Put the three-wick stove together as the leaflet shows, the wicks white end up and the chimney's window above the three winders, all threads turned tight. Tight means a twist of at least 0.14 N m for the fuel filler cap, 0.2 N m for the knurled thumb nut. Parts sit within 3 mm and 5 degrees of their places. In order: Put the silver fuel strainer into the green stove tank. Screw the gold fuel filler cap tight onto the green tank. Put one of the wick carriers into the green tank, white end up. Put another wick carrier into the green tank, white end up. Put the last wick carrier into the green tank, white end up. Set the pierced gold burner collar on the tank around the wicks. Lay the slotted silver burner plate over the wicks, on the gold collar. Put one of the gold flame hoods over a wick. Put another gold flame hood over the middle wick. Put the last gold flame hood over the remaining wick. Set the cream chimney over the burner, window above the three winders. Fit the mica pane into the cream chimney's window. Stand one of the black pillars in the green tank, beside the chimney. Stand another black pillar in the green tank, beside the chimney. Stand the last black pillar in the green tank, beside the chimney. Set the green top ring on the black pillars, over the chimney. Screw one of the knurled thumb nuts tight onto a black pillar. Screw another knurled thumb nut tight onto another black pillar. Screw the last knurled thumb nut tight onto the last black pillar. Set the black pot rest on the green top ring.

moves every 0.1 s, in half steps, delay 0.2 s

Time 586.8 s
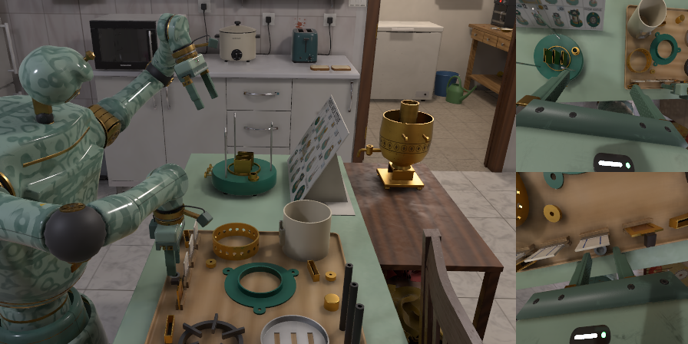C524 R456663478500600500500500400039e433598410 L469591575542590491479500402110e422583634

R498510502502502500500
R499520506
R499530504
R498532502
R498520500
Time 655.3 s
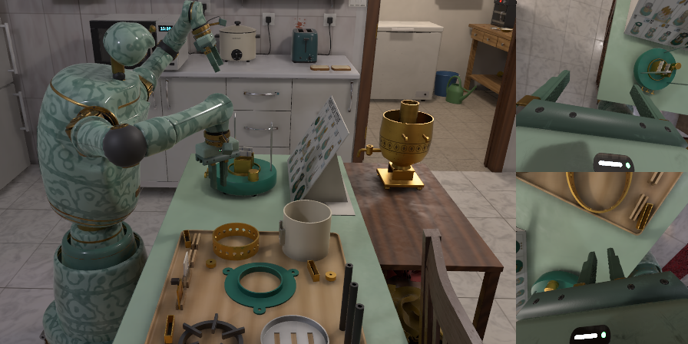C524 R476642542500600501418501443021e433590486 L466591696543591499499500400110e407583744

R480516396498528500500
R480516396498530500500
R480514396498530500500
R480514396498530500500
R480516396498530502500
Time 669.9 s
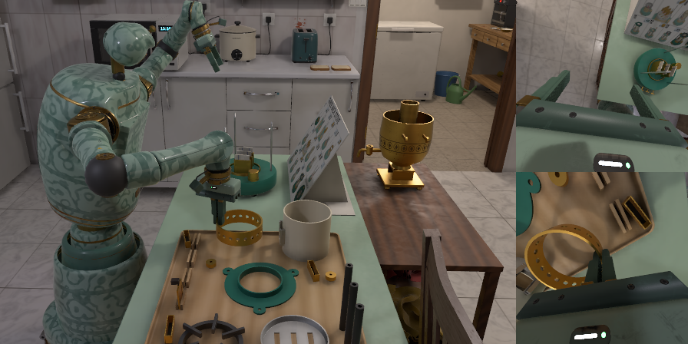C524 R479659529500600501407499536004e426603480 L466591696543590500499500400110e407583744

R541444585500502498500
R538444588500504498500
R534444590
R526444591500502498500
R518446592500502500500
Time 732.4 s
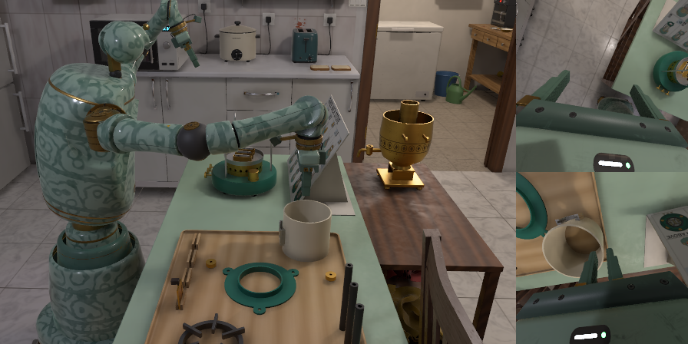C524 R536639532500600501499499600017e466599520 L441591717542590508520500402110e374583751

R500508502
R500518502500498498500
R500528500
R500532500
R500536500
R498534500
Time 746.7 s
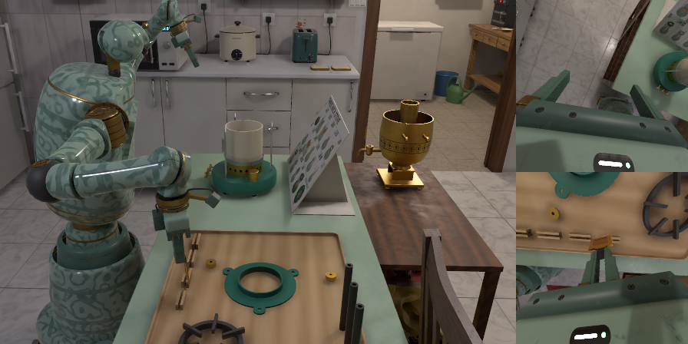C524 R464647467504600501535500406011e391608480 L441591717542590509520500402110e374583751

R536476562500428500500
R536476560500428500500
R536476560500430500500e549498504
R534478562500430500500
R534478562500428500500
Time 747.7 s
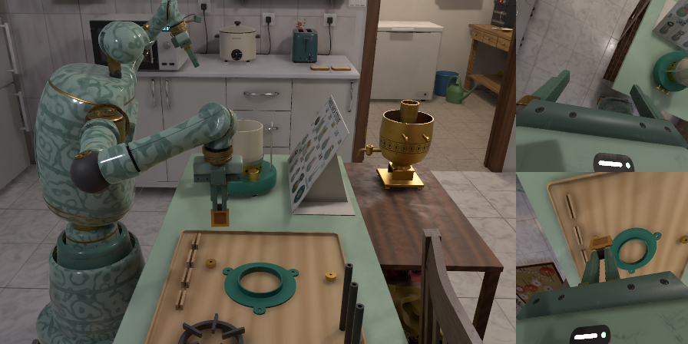C524 R483634501500600503599499514011e415604482 L441591717542590508520500402110e374583751

R519476568500430500500
R519476568500428498500
R517478568500428500500e547486520
R515478569500430500500e543472521
R515476569502430500500e539468523
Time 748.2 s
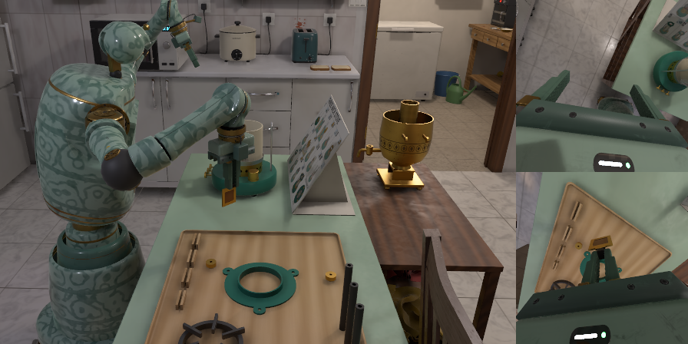C524 R489628519499600502568499573011e430604487 L441591717542591509520500402110e374583751

R513476569502428500500e538466525
R510476563500434500500e536470526
R503486538500460498500e522484515
R502496514
R500498500502498500500
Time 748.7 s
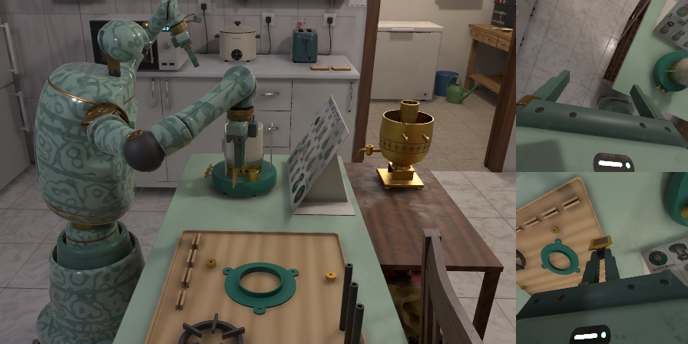C524 R492622537499600500511500599011e441596494 L441591717542590508520500402110e374583751

hold
hold
R502490530500472500500
R506480560500440500500
R503476572500430500500
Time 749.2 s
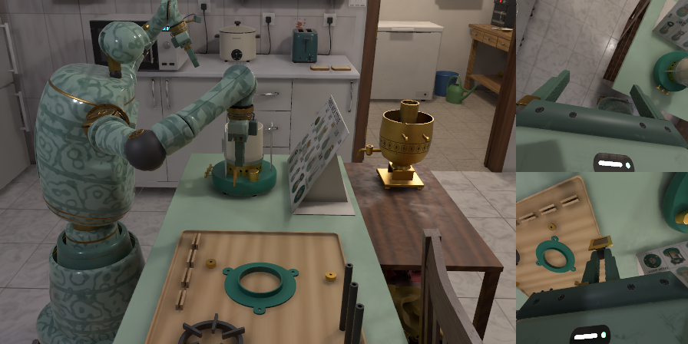C524 R492622538499600501506499600011e442595494 L441591717542590508520500402110e374583751

R501476570500430500500
R499476569500430500500
R497476569502430500500
R495476571502428498500
R493476571502428498500
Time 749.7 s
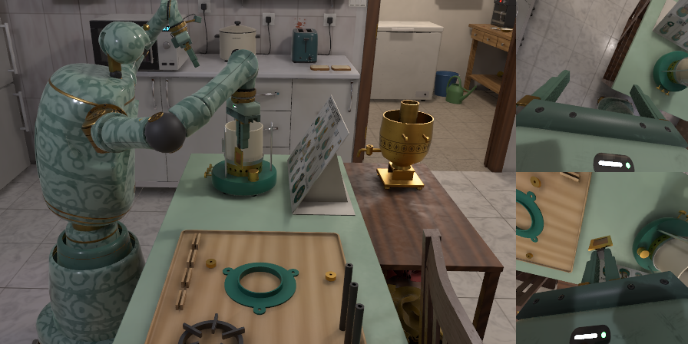C524 R493615558499600499443500582011e452588504 L441591717542590509520500402110e374583751

R491476570500430500500
R491476568500430500500
R487476568502430500500
R483476569502430500500
R480474567502430500500
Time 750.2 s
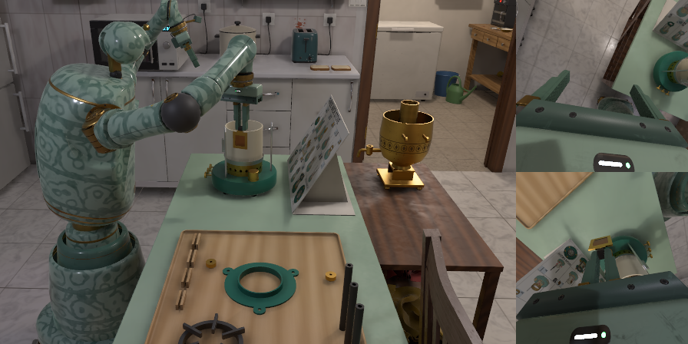C524 R491609577500600499404500528011e459580516 L441591717542590509520500402110e374583751

R476474566500430502500
R474474564500430500500
R470476564502428500500
R466476563502428500500
R466474561500428500500e506482548
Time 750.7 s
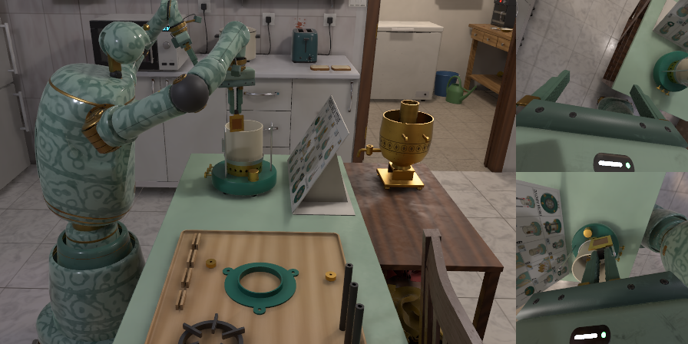C524 R485602595500600499408500462011e462572530 L441591717542591509520500402110e374583751

R463476559500430502500e504482550
R461484559500430502500
R462496561502430500500
R463512559502432500500
R470542546500446500500
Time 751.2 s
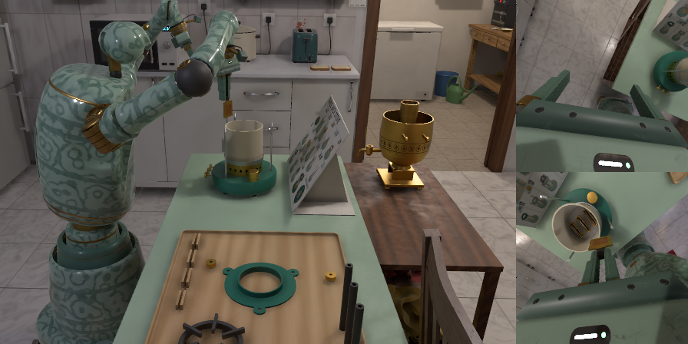C524 R475597612500600500453500412011e463566543 L441591717542591508520500402110e374583751

R478568533500466502500
R488572518502484502500
R495560505
R498534498
hold
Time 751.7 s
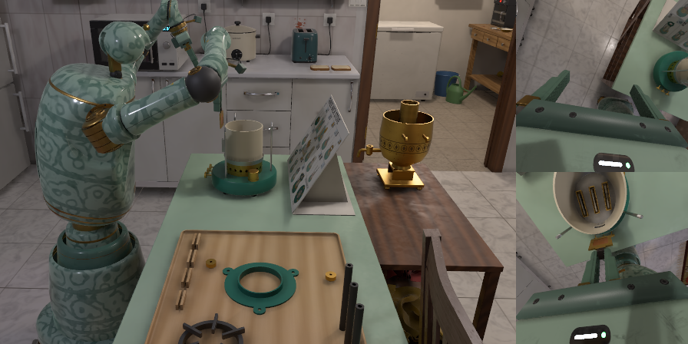C524 R470611622500600500486500401011e468572551 L441591717542591508520500402110e374583751

hold
hold
R510502499498500500500
R518508498498500502500
R514512498
R504516499
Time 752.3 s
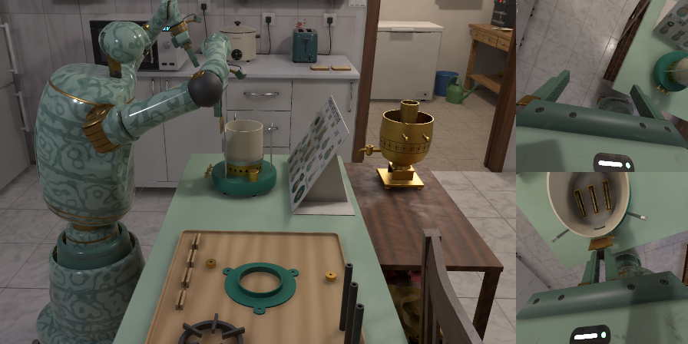C524 R470614622500600501486501401011e469575551 L441591717542590508520500402110e374583751

R498516500
R498516500
R500510498
R500504498
hold
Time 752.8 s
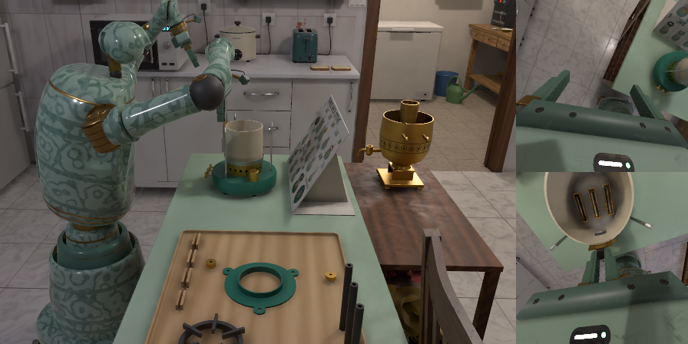C524 R472618622499600500486500401011e470577551 L441591717542590508520500402110e374583751

hold
R498520500
R498542500
R500544500500502500500e512534496
R500534500e510530497
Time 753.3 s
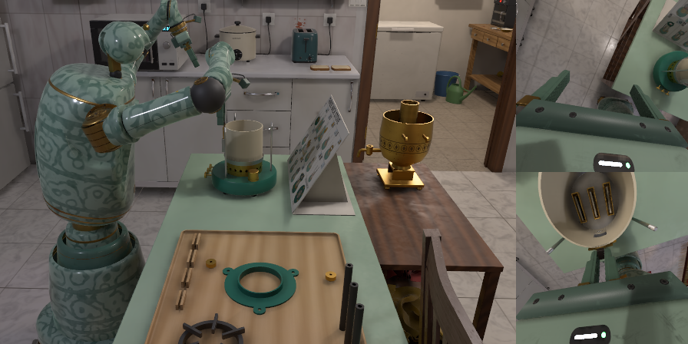C524 R472623622499600500486500401011e471579550 L441591717542590508520500402110e374583751

R498518498
hold
hold
hold
R498500500498500500511
hold
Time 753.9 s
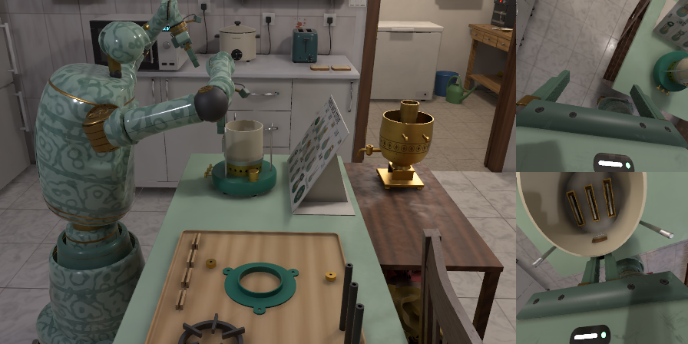C524 R472629622499600500485500401011e473584550 L441591717542590508520500402110e374583751

R500500500
hold
hold
hold
R498486500
R500470500
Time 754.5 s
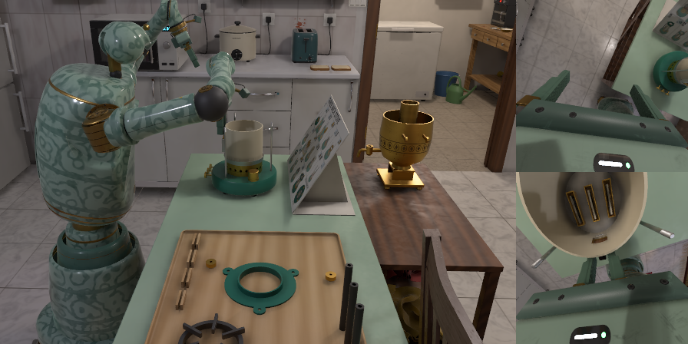C524 R472629622499600499485499401022e473584550 L441591717542590508520500402110e374583751

R500454500
R500440498
R501420494502506500500
R506408483500514500500
R519420457500520500500
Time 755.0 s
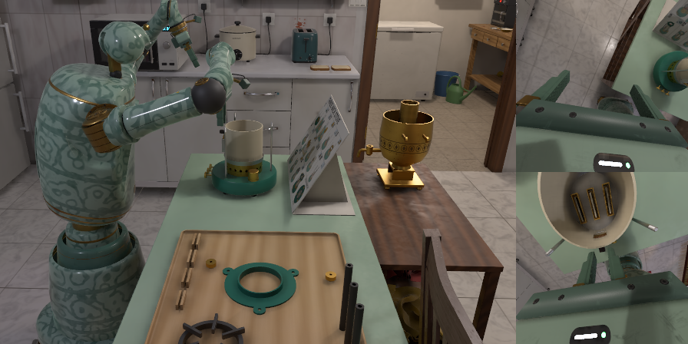C524 R473620622499600499485499401022e471578551 L441591717542590508520500402110e374583751

R531444431500524500500
R539476412500524500500
R540502406500524500500
R542516404500524498500
R542522406498524498500
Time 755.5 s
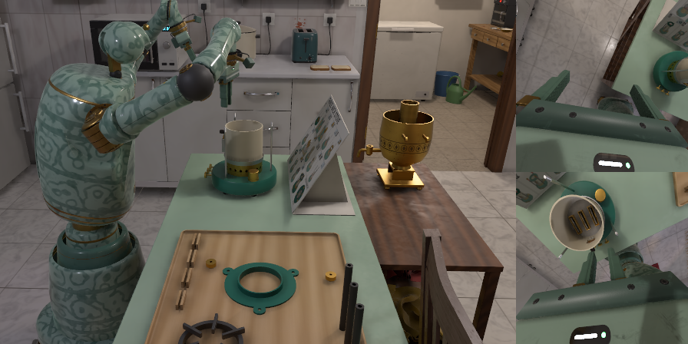C524 R479602608499600501467500405022e464569540 L441591717542590508520500402110e374583751

R540524406498524500500
R540524406498524500500e480528436
R542524404500524500500
R542524404500524498500
R542524406498524498500
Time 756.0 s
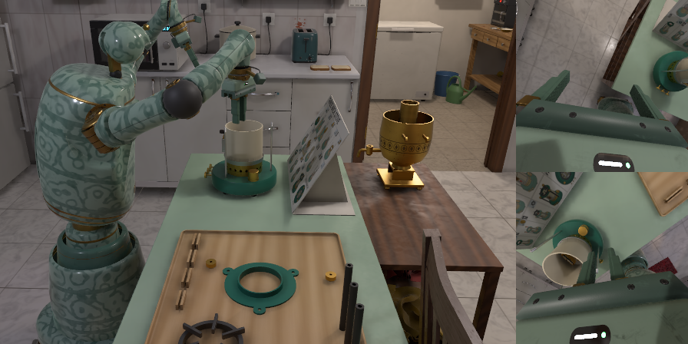C524 R490608582499600501447500415022e459575520 L441591717542590508520500402110e374583751

R542522408498524500500
R542522406498524500500
R542524404498524498500
R542524406498524498500
R542524406498524498500
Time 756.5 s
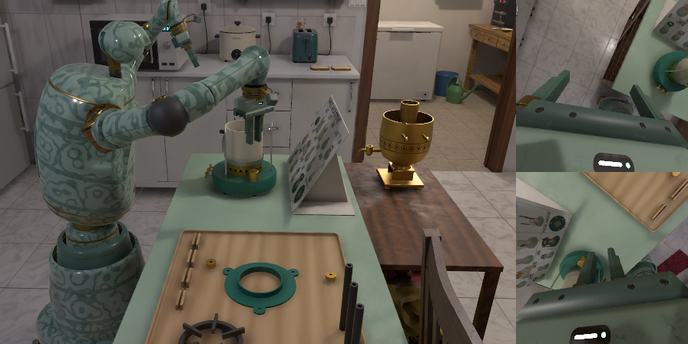C524 R502614557499600502429500430022e452580508 L441591717542590508520500402110e374583751

R542522406500524498500
R542522406500524498500
R542524406498524498500
R542524406498524498500
R542524406498524500500
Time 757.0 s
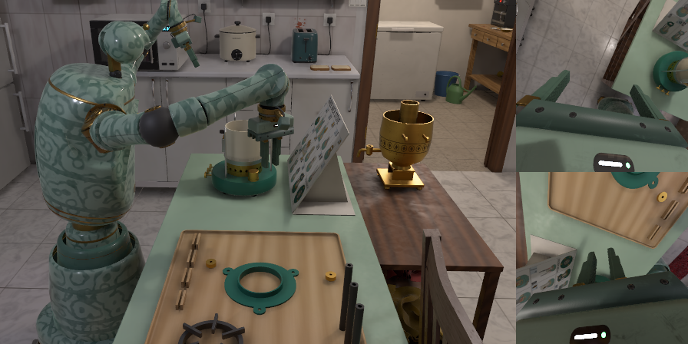C524 R513621531500600502415501448022e449585502 L441591717542590508520500402110e374583751

R541520410498522498500
R535518425498520498500
R527512444498514498500
R514506472498508498500
hold
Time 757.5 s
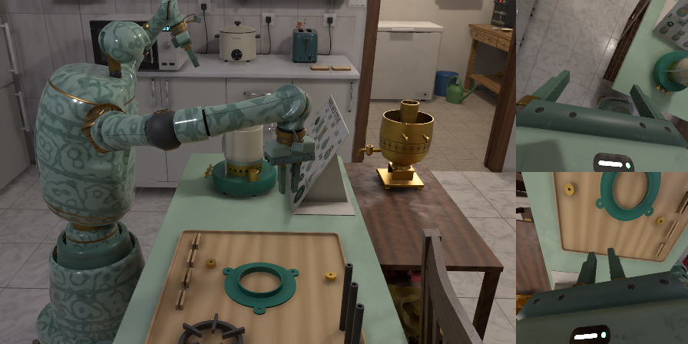C524 R523626508500600502406501465022e453587506 L441591717542590508520500402110e374583751

hold
R500498500
hold
hold
B500499501
B498494502
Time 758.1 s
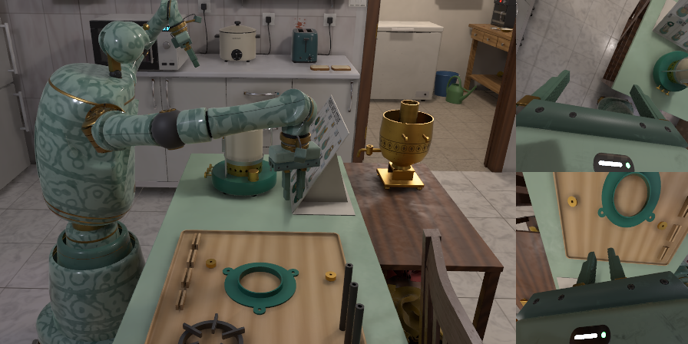C524 R526628503501600501405501470022e454587507 L441591717542590508520500402110e374583751

B496488504
B495481506
B494474508
B492468510
B491463511
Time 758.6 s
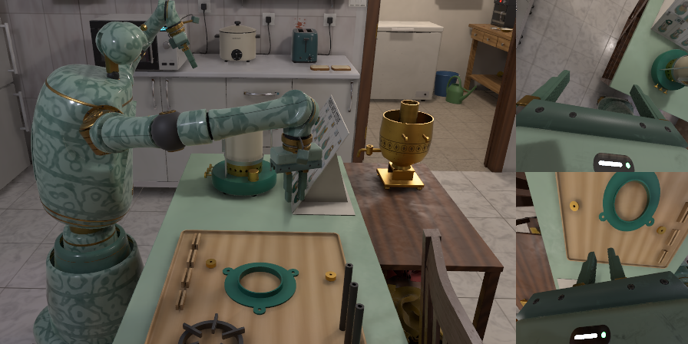C524 R527628499501600501405501469022e455587503 L439591712542590509522500402110e372583746

B490459512
R500500498 B489454514
B488450516
B487448516
B487447516
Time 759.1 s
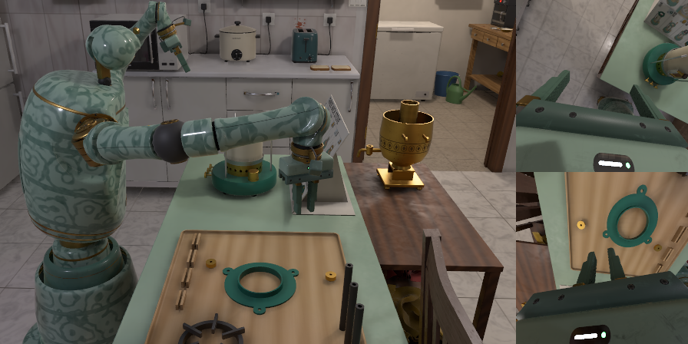C524 R532628484501600501407501464022e460587486 L434591693541591511526500404110e366583725

B487446517
B486445517
B487447516
B488449516
B488451515
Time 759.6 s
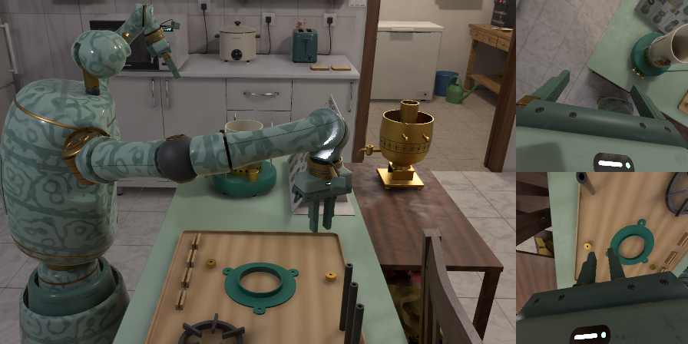C524 R539628465501600501409501459022e467587463 L428591667540590514532500405110e358583696

B488454514
B490459513
B491464511
B492469509
B494475508
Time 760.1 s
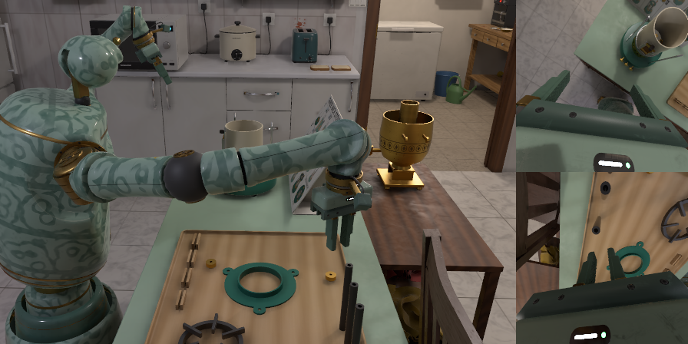C524 R546628450501600501411501454022e474587443 L425591645540590516537500407110e353583669

B495481506
B497488504
hold
hold
hold
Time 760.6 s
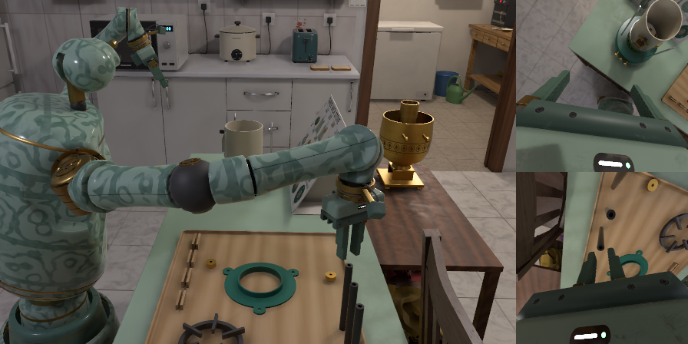C524 R549628443501600501412501452022e478587433 L423591635539590517540500408110e351583656

hold
hold
hold
hold
R501508496500500500506
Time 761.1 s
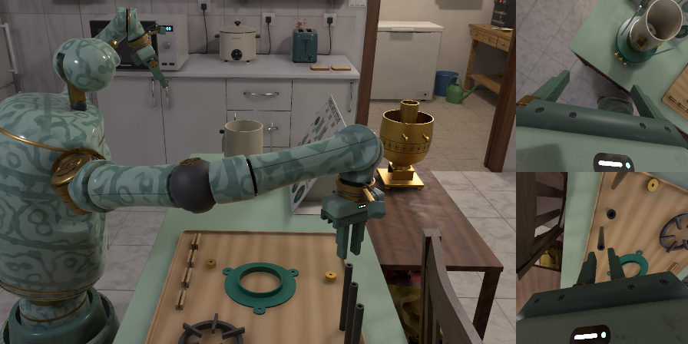C524 R549628443501600501412501452022e479587433 L423591636539590517540500408110e351583656

R505518493
R503526496
R500530498
R498532498
R500534500
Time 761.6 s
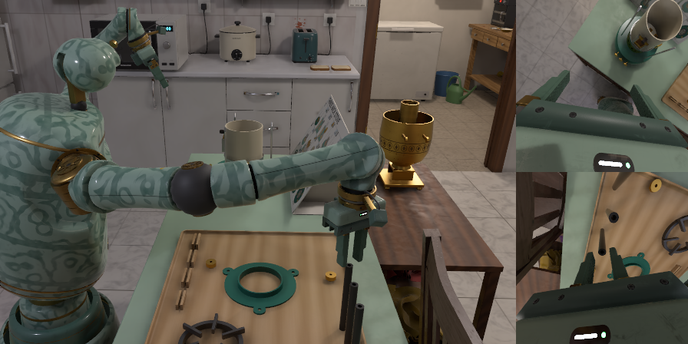C524 R550632443501600501412501452028e479589433 L424591636539591517540500408110e351583656

R500532500
R500532500
R498532500
R498530500
R500516500
